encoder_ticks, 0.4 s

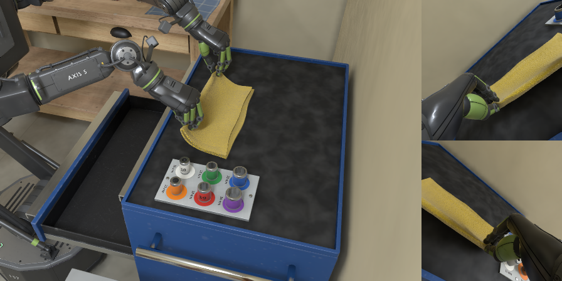R joints 94 18 -83 59 60 -64 44, 713 -103 1022, 14 2 -99, 99 4 14, 0, tips 14 38 125, 24 49 125, 6 52 126, -9 41 58, -21 40 52. L joints 93 20 -81 57 62 -62 36, 720 127 1023, 14 -1 -99, -99 9 -14, 0, tips 16 -38 125, 23 -52 126, 6 -51 125, -10 -40 59, -21 -40 53. Torso joints 375. Base. Camera 961 -797 1674, -19 69 -70, 96 27 0
3120,2254,1099,2716,2731,1324,2545,0,14,38,125,24,49,125,6,52,126,-9,41,58,-21,40,52,3110,2276,1125,2694,2754,1341,2452,0,16,-38,125,23,-52,126,6,-51,125,-10,-40,59,-21,-40,53,375,0,0,2048

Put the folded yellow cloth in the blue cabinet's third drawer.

3138,2247,1107,2701,2746,1308,2527,0,20,74,106,18,31,117,5,34,115,-10,42,56,-21,41,52,3130,2268,1132,2677,2770,1323,2435,0,20,-77,106,19,-34,118,4,-34,116,-10,-41,57,-21,-41,51,373,0,0,2048
